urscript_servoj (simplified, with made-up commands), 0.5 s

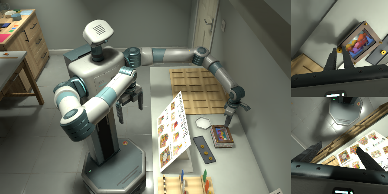R joints 113 22 -82 132 -64 88 -69, 359 -45 337, 0 0 -100, 0 100 0, 128. L joints 89 52 -103 72 93 -76 -152, 682 482 83, 0 0 -100, 14 -99 0, 20. Torso joints 739. Base. Camera 1036 -586 1227, -54 52 -67, 71 71 -3
right: servoj([1.9653, 0.3875, -1.4375, 2.3048, -1.1132, 1.5317, -1.2088])
right: rq_move(0)
left: servoj([1.5538, 0.9127, -1.8049, 1.2608, 1.6314, -1.3282, -2.6580])
left: rq_move(215)
set_torso([0.739])
set_base([0.000, 0.000, 0.0000])

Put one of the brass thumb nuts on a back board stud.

right: servoj([1.9639, 0.3869, -1.4389, 2.3055, -1.1153, 1.5309, -1.2081])
left: servoj([1.5501, 0.9134, -1.8052, 1.2618, 1.6320, -1.3236, -2.9920])
left: rq_move(220)
set_torso([0.740])
set_base([0.000, 0.000, -0.0001])
